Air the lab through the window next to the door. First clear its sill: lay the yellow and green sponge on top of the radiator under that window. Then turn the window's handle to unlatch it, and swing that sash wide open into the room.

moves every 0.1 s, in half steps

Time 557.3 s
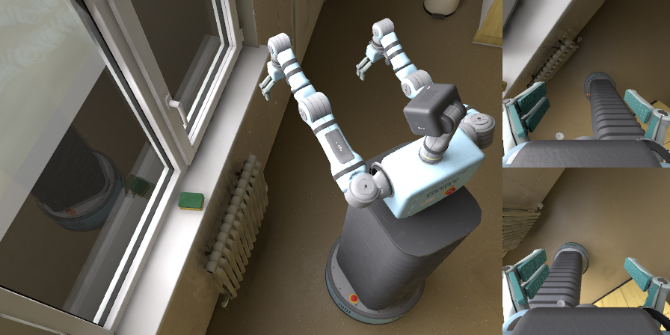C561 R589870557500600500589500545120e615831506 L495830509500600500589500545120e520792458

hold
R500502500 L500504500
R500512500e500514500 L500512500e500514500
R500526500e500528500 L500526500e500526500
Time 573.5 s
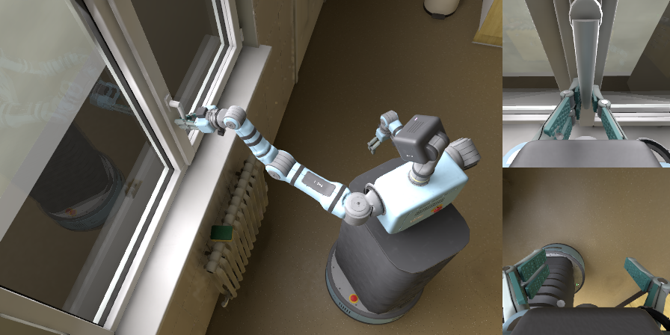C561 R612978531505600502590495544120e635914476 L407821473414542528531500595016e491841434

hold
L502498504508500498500
L505498511517500494500
L509496522529500490500
L511494532537500489500
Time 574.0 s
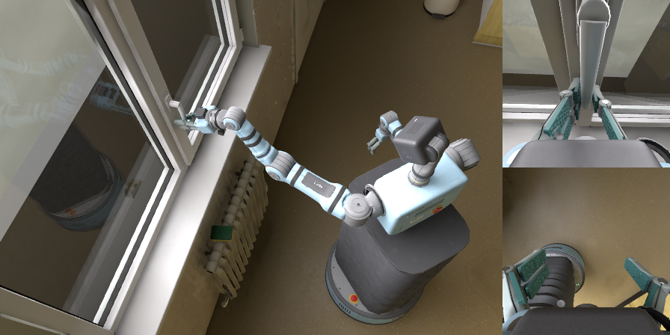C561 R611978531505600502590495544120e634914476 L407821473414542530531495595017e491840434

L515492544542502486500
L520490555545504487500
L522486563545504487500
L522482563543502488500
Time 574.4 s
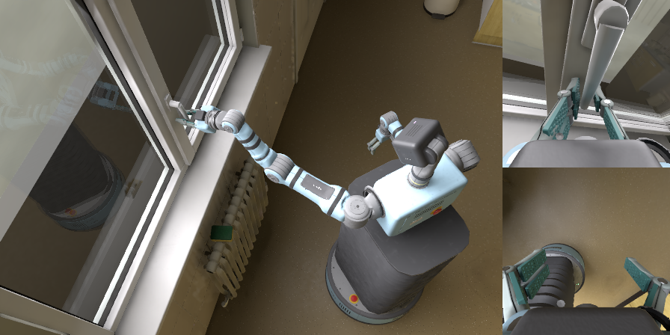C561 R611977530505600503590494543120e635914476 L408820477418540541528465590021e491841434

L521476557543502488500
L518474551546504489500
L517470545546502489500
L516468541546502489500
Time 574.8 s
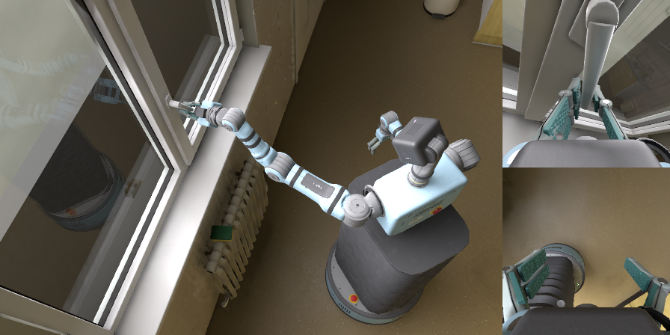C561 R611977530505600502590495543120e635914476 L410818484422536551523441577019e491841434

L514464538546502489500
L513462536547502491500
L514458533547500491500
L512456530547500491500
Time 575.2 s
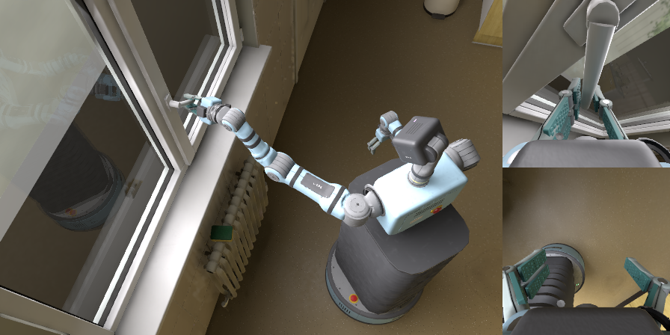C561 R611978530505600502590495543120e635914476 L412814489425528559517421559019e491841434

L510454526547500491500
L510452522547500491500
L509450518547500491500
L507450514547500491500
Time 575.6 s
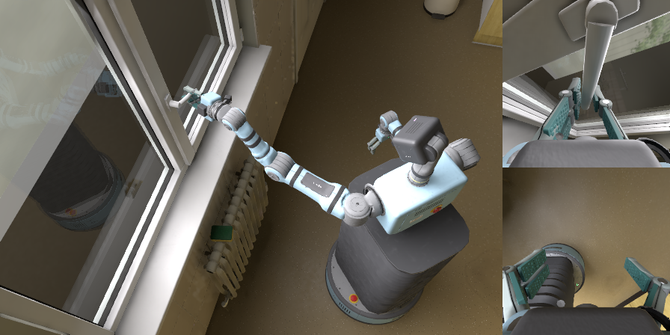C561 R611978531505600502590495544120e635914476 L413808493426518565509407536019e491842434

L507448510547500491500
L504448505547500491500
L503440501545500492500
L503444496542498491500
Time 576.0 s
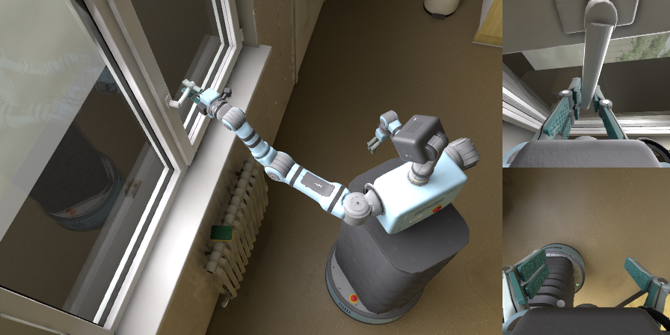C561 R611978531505600502590495544120e635914476 L414801495428506569501401510018e490841434

L502452495537498493500
L500462491530498497500
L500470491
hold
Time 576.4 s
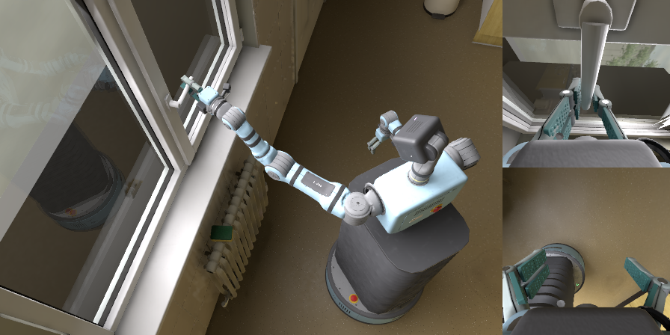C561 R611978531505600502590495544120e635914476 L414797496428500569497400496018e491841434

L501478493
hold
L505478491
L516480488505494502500
L534484483502490504500
